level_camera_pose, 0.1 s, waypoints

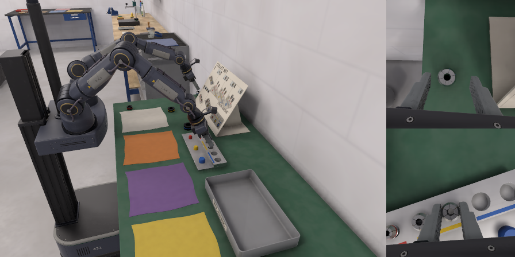R 80 680 1025, 46 89 1, 2 0 -100, 25. L 23 656 1650, 47 88 10, 20 0 -98, 54. Base. Camera 1596, 0 51 86, 100 0 0
R520670506546589501502500400025 L506664663547588510520500402054 B500500500

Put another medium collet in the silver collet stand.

R520672506545589501503500400000 L506664663547588510520500402055
